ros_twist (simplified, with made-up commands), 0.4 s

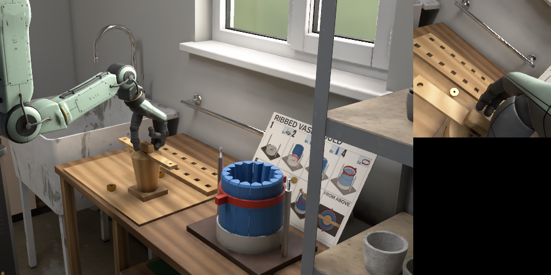R 482 -42 181, -14 4 -99, 96 -25 -14, 48, tips 20 23 149, 31 89 150, 8 90 150, -13 48 80. Camera -701 -1155 814, 75 56 -35, 59 -80 0

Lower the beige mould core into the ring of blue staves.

twist: {linear: {x: 0.000, y: 0.000, z: 0.000}, angular: {x: 0.00, y: 0.00, z: 0.00}}
gripper: {position: 0.037}
thumb: {thumb_x: 0.000, thumb_y: 0.013, thumb_z: 0.000}
index: {index_x: -0.001, index_y: -0.016, index_z: 0.000}
middle: {middle_x: 0.000, middle_y: -0.018, middle_z: 0.000}
ring: {ring_x: 0.000, ring_y: 0.000, ring_z: 0.000}
